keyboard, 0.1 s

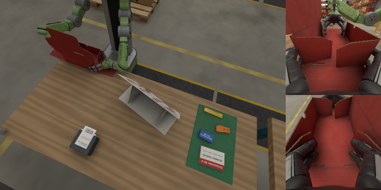R -532 880 828, 76 58 -30, -36 0 -93, 91, tips 19 -54 146, 18 53 146, -18 52 147, -18 -51 147. L -349 885 752, -91 20 36, 37 0 93, 126, tips 19 93 132, 18 -90 137, -18 -88 138, -18 94 135. Base. Camera 1716, 4 89 45, 100 -4 0

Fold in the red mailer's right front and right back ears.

R> d3 s1 z4
